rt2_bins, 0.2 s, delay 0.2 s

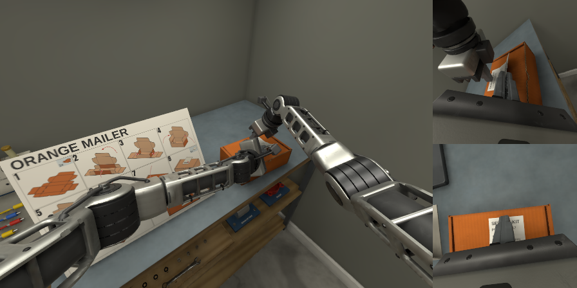R 690 -214 951, 44 25 -86, 50 -86 0, 0. L 591 -220 969, 73 -59 -33, -55 -23 -81, 3. Base. Head -6 38. Camera 126 -8 1369, 79 -8 -61, -10 -100 0

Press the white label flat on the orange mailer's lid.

0 128 128 128 128 128 128 255 128 128 128 128 128 128 220 128 128 128 128 128
